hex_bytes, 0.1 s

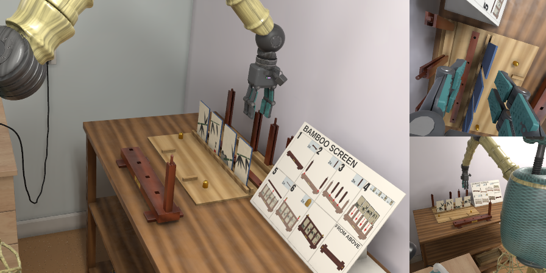R 225 588 1457, -2 100 -1, -92 -2 -40, 46. Base. Camera 849, 4 43 90, 99 -10 0

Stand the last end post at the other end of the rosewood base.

7957017FF80A807800960800800800
